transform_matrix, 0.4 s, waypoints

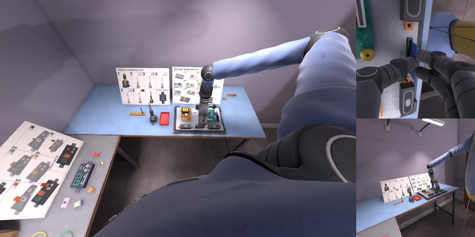R 493 -356 851, -33 17 -93, -86 35 37, 0, tips 0 -10 176, 15 9 177, -15 9 177. Base. Head -22 54. Camera 124 -36 1570, 54 -22 -81, -37 -93 0
matrix: -0.390 -0.860 -0.330 0.493 -0.920 0.352 0.171 -0.356 -0.030 0.370 -0.929 0.851; gripper: 0.000; thumb: 0.000 -0.010 0.176; index: 0.015 0.009 0.177; middle: -0.015 0.009 0.177
base: 0.000 0.000 0.000
head: -0.384 0.944

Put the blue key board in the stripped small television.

matrix: -0.391 -0.860 -0.329 0.492 -0.920 0.353 0.170 -0.356 -0.030 0.369 -0.929 0.849; thumb: 0.000 0.015 0.161; index: 0.015 -0.009 0.168; middle: -0.015 -0.010 0.168
